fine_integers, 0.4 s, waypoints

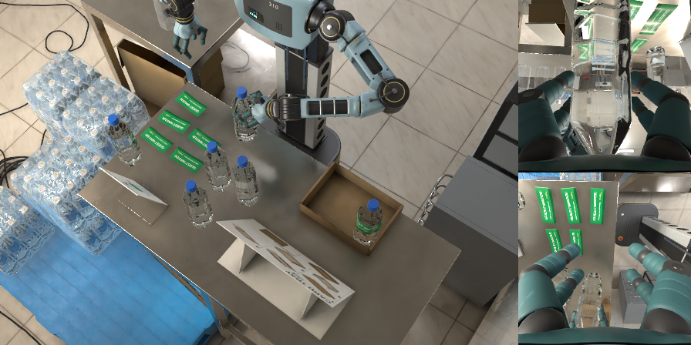R 314 -169 343, 0 0 -100, -100 -1 0, 56, tips 19 -36 131, 19 36 131, -19 36 131, -19 -36 131. L 368 90 246, 7 -79 -61, 100 9 0, 61, tips 19 35 131, 19 -42 131, -19 -42 131, -19 40 131. Base. Camera 1164 836 1840, -35 -31 -88, -59 80 -5
31404,-16875,34305,22309,-22074,42,5568,1871,-3597,13079,1857,3591,13082,-1857,3595,13111,-1857,-3571,13116,36784,8986,24568,15917,17385,-7831,6072,1882,3505,13054,1857,-4187,13121,-1857,-4164,13115,-1857,3994,13126,0,0,0

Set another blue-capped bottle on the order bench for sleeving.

31320,-17434,34305,22325,-22100,1,5548,1871,-3607,13069,1857,3619,13085,-1857,3618,13113,-1857,-3594,13118,36742,8706,24768,15918,17394,-7835,4584,1869,150,11914,1957,1111,11218,-1757,1036,11213,-1757,-1107,11024,1,-28,1
